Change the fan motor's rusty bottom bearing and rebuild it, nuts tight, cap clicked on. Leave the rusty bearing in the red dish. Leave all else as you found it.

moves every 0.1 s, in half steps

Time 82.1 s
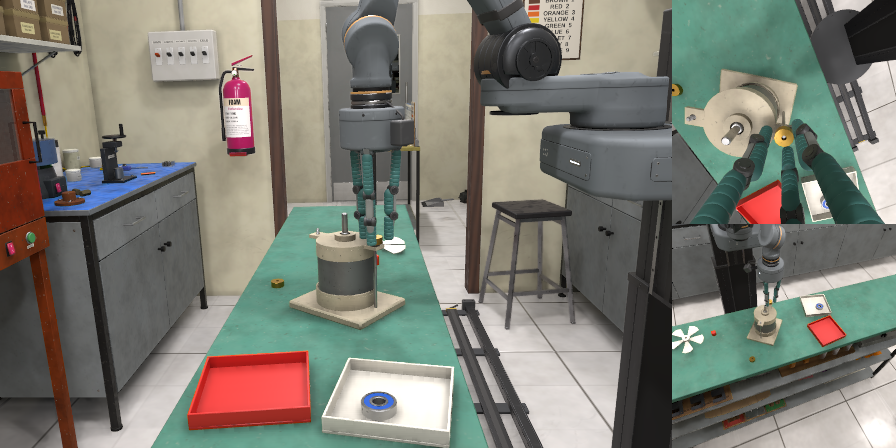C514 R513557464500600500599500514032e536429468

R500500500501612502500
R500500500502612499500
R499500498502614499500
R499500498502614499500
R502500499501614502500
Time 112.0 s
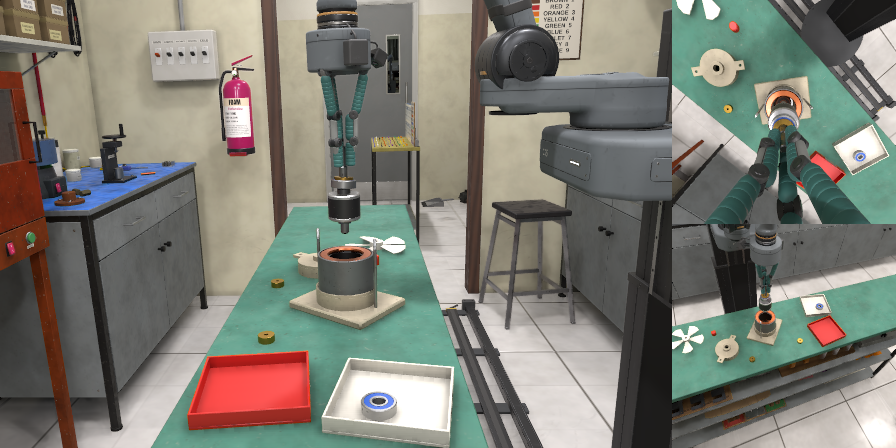C514 R501527474500600500599500490009e551423476

R500478500
hold
hold
R500496500
R499494503
R498484513
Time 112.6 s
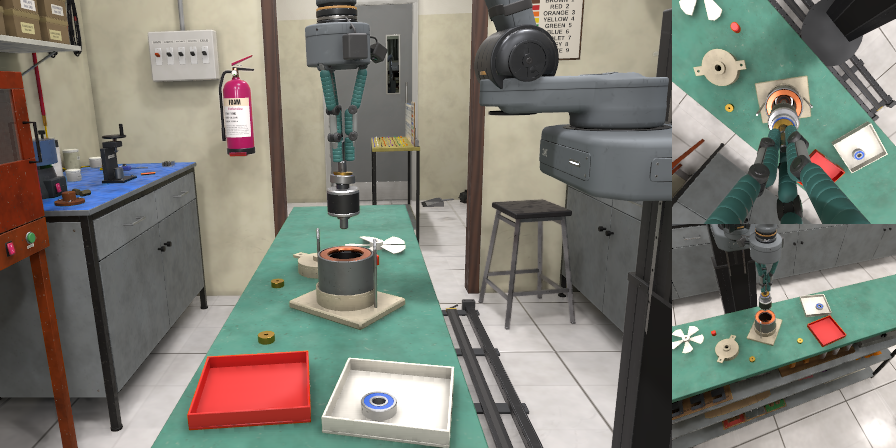C514 R501526474500600500599500490009e552423477

R494478529
R487480559
R479490586
R475502602
R474514605501498502500
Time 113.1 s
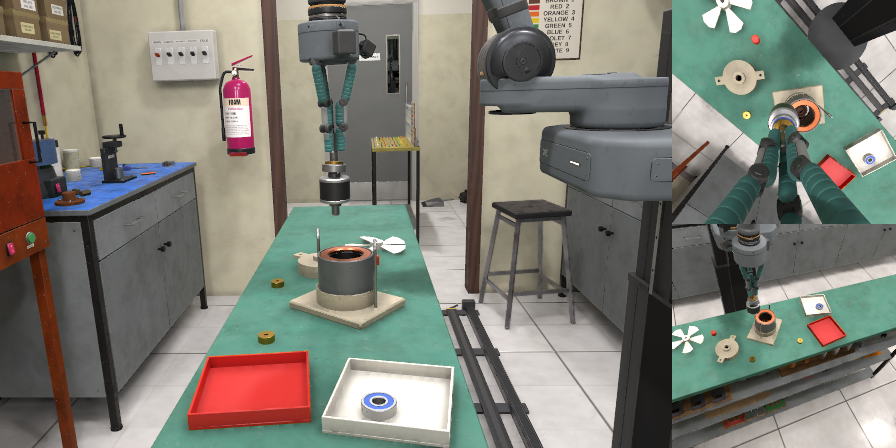C514 R496524491501600500599499490009e549424485

R477522600
R478530597
R479542593
R479552586500498500500
R484562570
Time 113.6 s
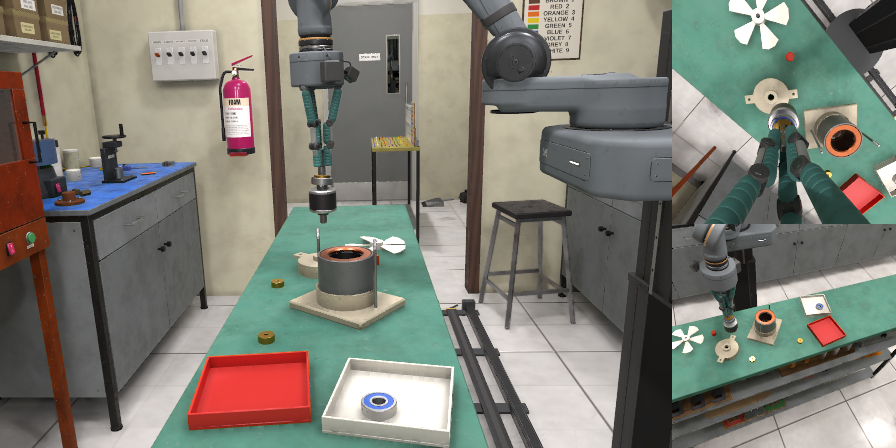C514 R490535517500600500600500492009e539431501

R488566550
R495556525
R499540509
R502518499
R502502499
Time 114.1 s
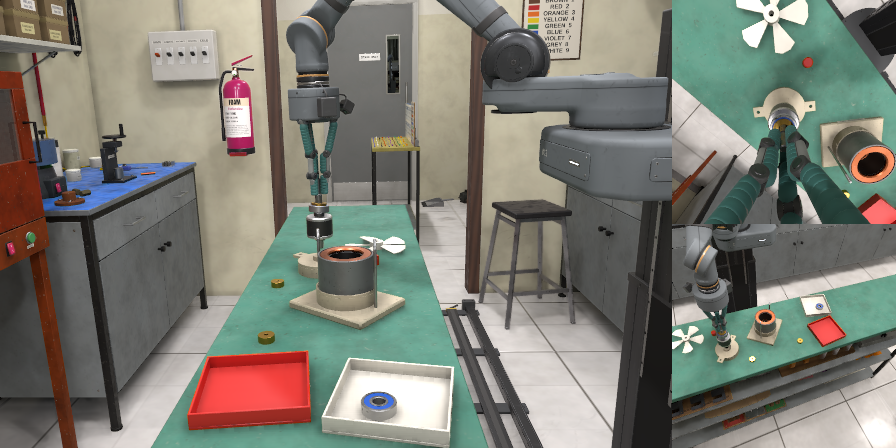C514 R488549524500600500600500492009e532438507

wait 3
R501494497
R503494497
R503494497
hold
hold
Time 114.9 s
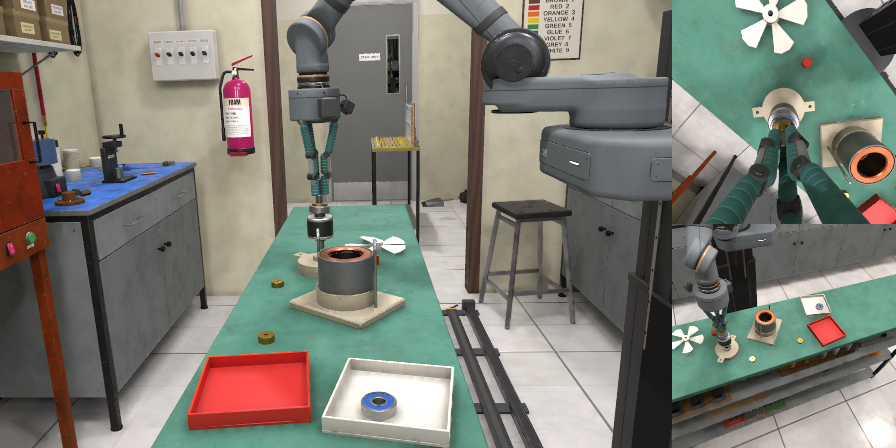C514 R489549524500600500600500492009e532438507

R500508500
R502522499
R501526497
R499520498
R502516499
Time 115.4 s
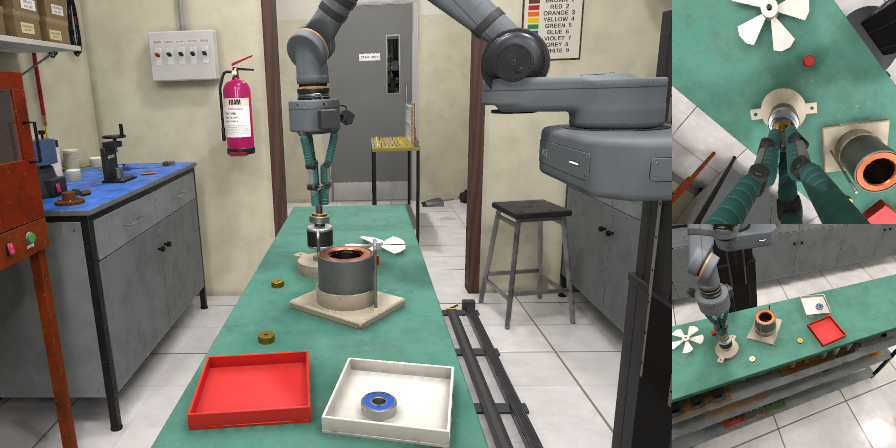C514 R488555524500600500600500492009e529441508

R503512501
R503504501
R502498499
hold
hold
R502496499
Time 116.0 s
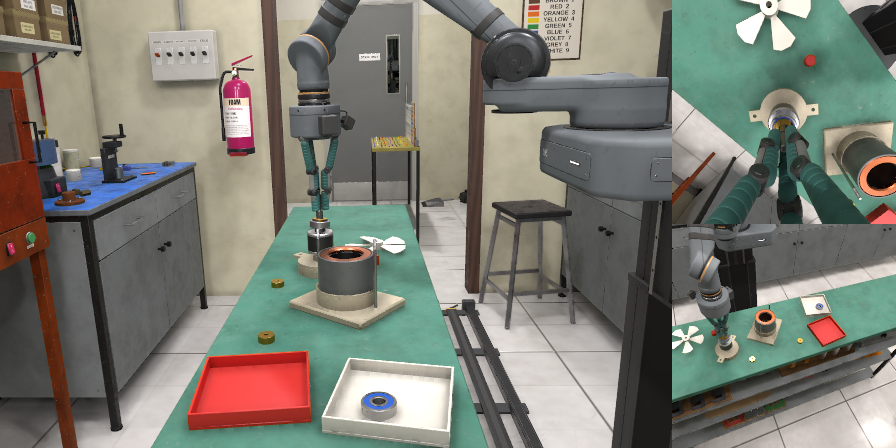C514 R489557524500600500600500492009e528442508

R502500499500500500512
hold
hold
R500500500
hold
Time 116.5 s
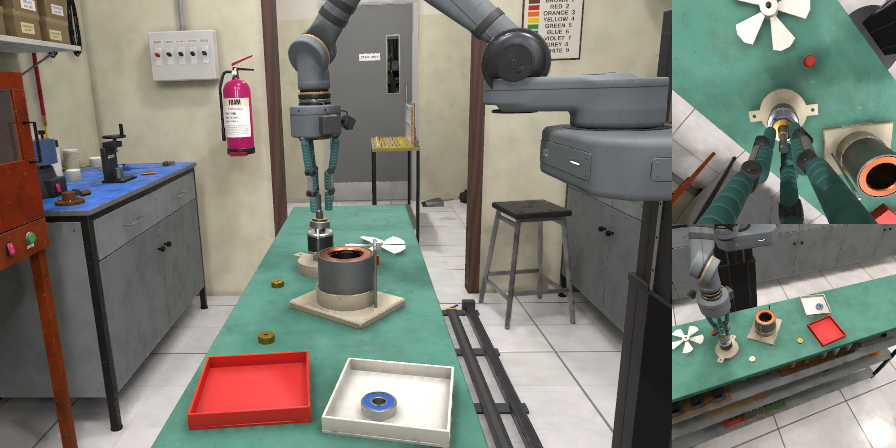C514 R489557524500600500600500492021e528442508

hold
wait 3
R498500501
hold
hold
hold
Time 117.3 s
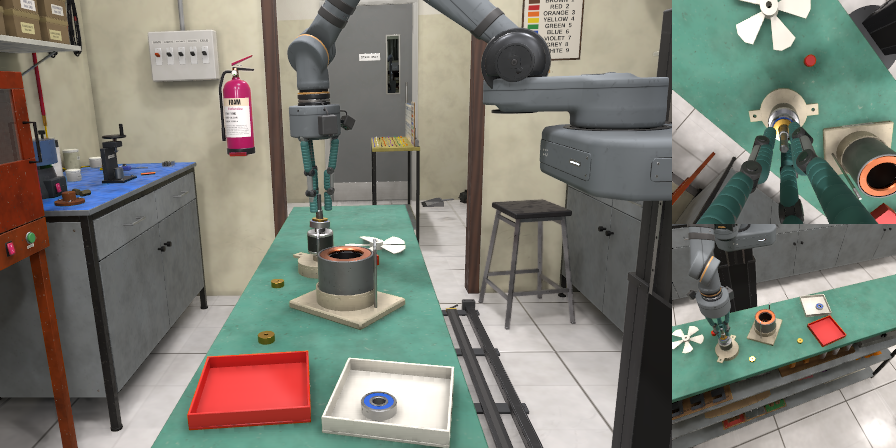C514 R488557524500600500600500492021e528442508

R500482500
R500464500
R500448500
R503446495500500500540
R505454477500500500540
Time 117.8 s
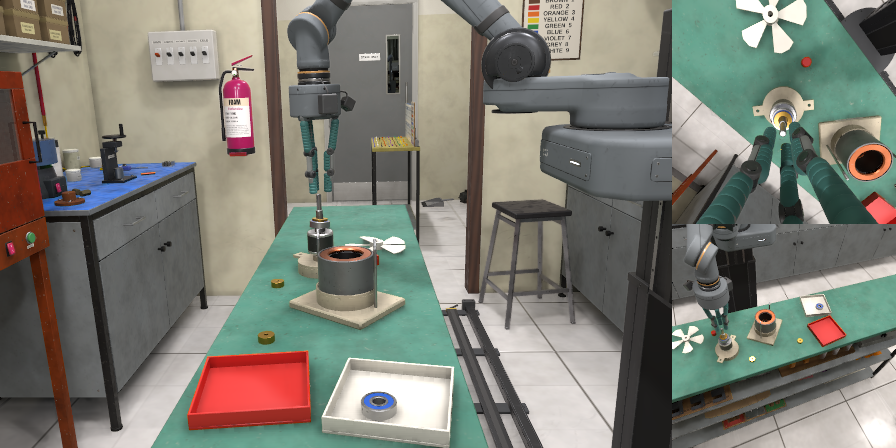C514 R489546523500600500600500492023e532437506

R510470453500500500540
R516488426499502498540
R523500407499504498540
R526510402502504499540e506480433
R524516402500504500540
